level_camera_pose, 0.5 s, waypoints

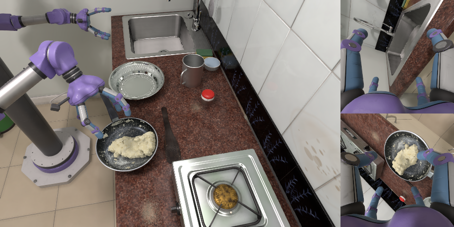R -211 638 472, 51 78 -35, 18 30 94, 146, tips 0 -83 179, 83 0 179, 0 83 179, -82 0 179. L -383 729 1293, 97 20 10, 3 32 -95, 195, tips 0 110 179, 110 0 179, 0 -110 179, -110 0 179. Camera 1634, 1 78 62, 100 -2 0
R447660368551578465518530594146t500500500i500500500m500500500r500500500 L404682573597520510503532405195t500500500i500500500m500500500r500500500

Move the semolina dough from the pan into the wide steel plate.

R458666362526596487550499587145 L404682573598520509503532405195
